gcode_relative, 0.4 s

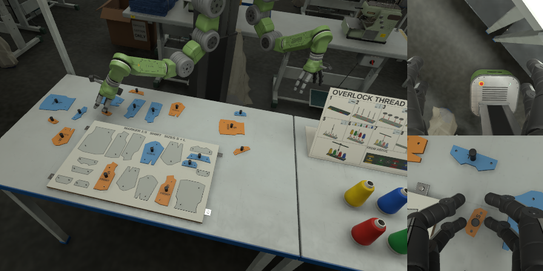R 59 -750 52, -26 -46 -85, -87 49 0, 24, tips 18 -20 147, 18 20 147, -18 20 147, -18 -20 147. L 467 195 85, 18 0 -98, 0 -100 0, 126, tips 18 74 147, 18 -74 147, -18 -74 147, -18 74 147. Base. Camera 1004 -854 826, -53 40 -75, 55 84 6

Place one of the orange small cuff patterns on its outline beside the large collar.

T1 G91 G1 X0.0 Y0.3 Z-18.4 A0.0 B0.0 C0.0 S15.8
T1 M100 (thumb) 0.0 4.9 -0.4
T1 M100 (index) 0.0 -5.1 0.1
T1 M100 (middle) 0.0 -5.6 0.1
T1 M100 (ring) 0.0 5.6 0.0
